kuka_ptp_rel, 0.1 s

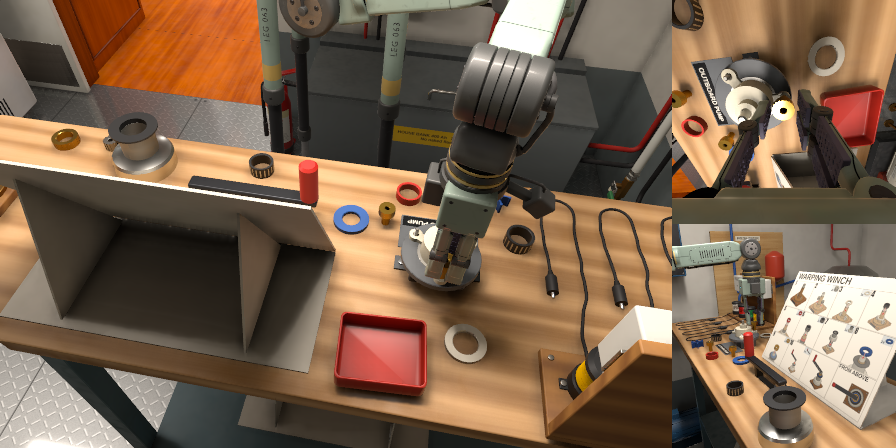R joints -76 109 86 88 71 95 -97, 698 266 93, 0 0 -100, 99 -11 0, 30. Torso joints 618. Base. Camera 1083 185 587, -63 -10 -77, -18 98 2

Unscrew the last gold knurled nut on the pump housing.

PTP_REL {A1 0.20, A2 -0.72, A3 -0.70, A4 -0.05, A5 0.81, A6 0.71, A7 10.35}
